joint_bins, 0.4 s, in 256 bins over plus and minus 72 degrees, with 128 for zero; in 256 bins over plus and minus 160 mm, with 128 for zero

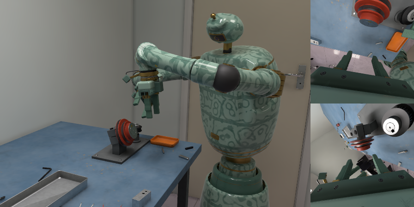R joints 85 41 -73 127 -155 61 -40, 540 -16 168, 60 65 -48, -57 -8 -82, 60. L joints 113 21 -84 81 -135 139 138, 552 117 188, -8 12 -99, -76 -65 -1, 59. Torso joints 212. Camera 1066 1092 496, -46 -86 -24, -88 47 2

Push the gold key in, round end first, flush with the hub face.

done
